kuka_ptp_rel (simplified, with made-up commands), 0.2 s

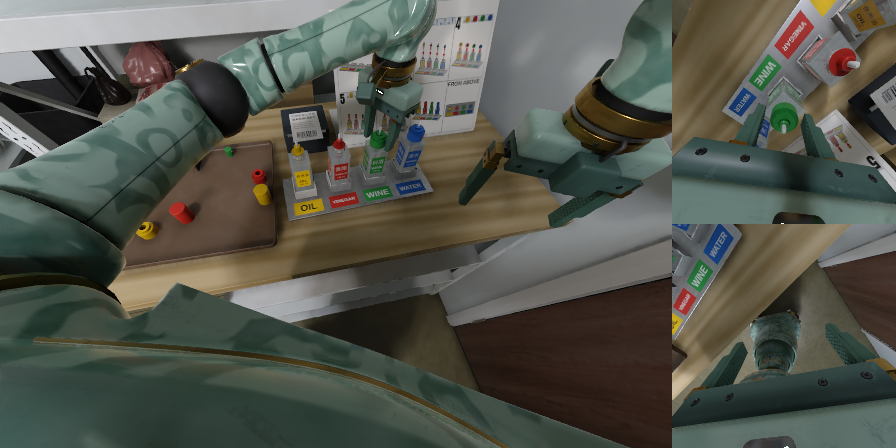R joints 120 43 -95 122 -107 109 -137, 398 -156 201, -1 0 -100, 0 -100 0, 110. L joints 90 11 -68 72 123 -133 -104, 566 57 133, -1 0 -100, 50 86 -1, 50. Torso joints 280. Base. Head 18 60. Camera 154 20 458, 48 15 -87, 31 -95 0

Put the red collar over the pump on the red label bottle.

R: PTP_REL {A1 0.01, A2 0.04, A3 0.02, A4 0.06, A5 0.01, A6 0.00, A7 0.02}
L: PTP_REL {A1 1.36, A2 -0.08, A3 -0.31, A4 -0.31, A5 1.65, A6 -0.68, A7 0.62}
